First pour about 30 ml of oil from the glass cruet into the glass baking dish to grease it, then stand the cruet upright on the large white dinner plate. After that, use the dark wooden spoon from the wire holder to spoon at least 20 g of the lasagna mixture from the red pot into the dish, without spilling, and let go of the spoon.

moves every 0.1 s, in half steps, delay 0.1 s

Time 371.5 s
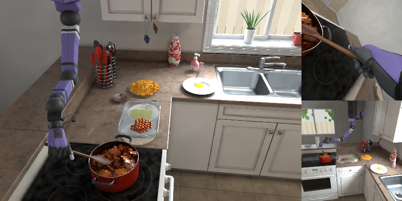C533 R397703449481594473548485414000t555591591i519532572m505529574r492526569l479528564e383669567

hold
hold
hold
hold
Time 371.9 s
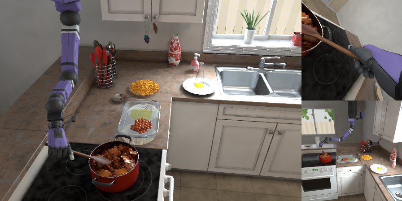C533 R397703449481594473548485414000t555591591i519532572m505529574r492526569l479528564e383669567

hold
Rt496497505i499498502
Ri499498503
Ri499498503
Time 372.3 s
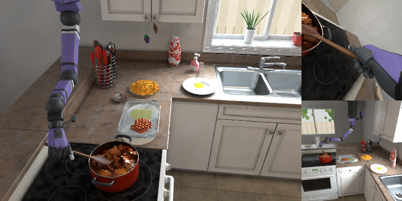C533 R397703449481594473548485414000t554591592i519532573m505529574r492526569l479528564e383669567

Rt498499502i500499500
Rt498499502i501500496
Ri501501496
hold
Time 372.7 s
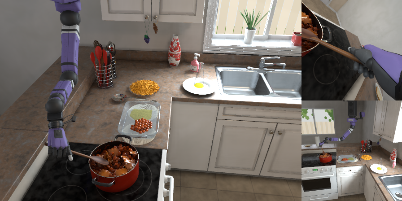C533 R397703449481594473548485414000t550589596i519530577m505529574r492526569l478528564e383669567

Ri500502497l503501500
hold
hold
Ri501500494
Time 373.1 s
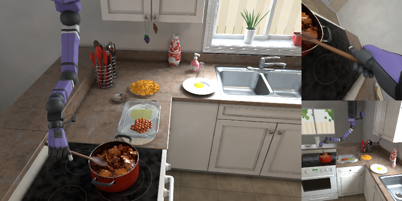C533 R397703449481595473548485414000t549592594i519531578m505529574r492526569l481528564e383669567

Ri501499493
Ri502499492
Ri500500498
Ri499501496
